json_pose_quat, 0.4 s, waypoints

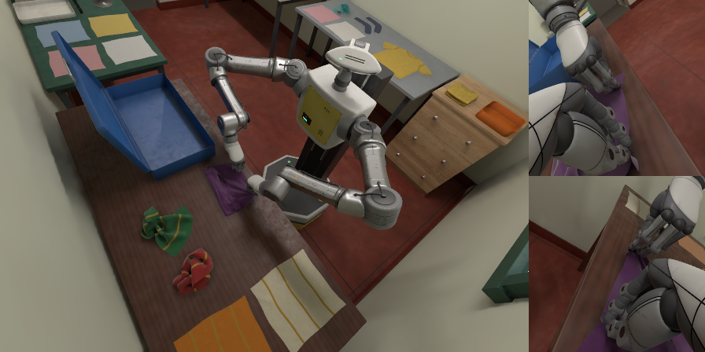R 518 -59 801, 0 1 -100, 18 98 1, 0, tips 19 50 131, 25 59 135, 7 54 133, -11 47 60. L 530 108 826, 0 -1 -100, -6 100 -1, 0, tips 18 -46 134, 26 -59 136, 7 -57 135, -11 -46 60. Base. Camera 905 474 1776, -40 -36 -84, -81 58 14
{"right": {"position": [0.518, -0.059, 0.801], "rotation": [0.001, 0.089, 0.996, 0.006], "gripper": 0.000, "thumb": [0.019, 0.050, 0.131], "index": [0.025, 0.059, 0.135], "middle": [0.007, 0.054, 0.133], "ring": [-0.011, 0.047, 0.060]}, "left": {"position": [0.530, 0.108, 0.826], "rotation": [0.001, 0.032, -0.999, 0.007], "gripper": 0.000, "thumb": [0.018, -0.046, 0.134], "index": [0.026, -0.059, 0.136], "middle": [0.007, -0.057, 0.135], "ring": [-0.011, -0.046, 0.060]}, "base": [0.000, 0.000, 0.000]}

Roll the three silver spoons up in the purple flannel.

{"right": {"position": [0.518, -0.059, 0.808], "thumb": [0.018, 0.045, 0.135], "index": [0.026, 0.057, 0.136], "middle": [0.007, 0.056, 0.136], "ring": [-0.011, 0.044, 0.071]}, "left": {"thumb": [0.019, -0.057, 0.130], "index": [0.024, -0.052, 0.133], "middle": [0.006, -0.051, 0.132]}}
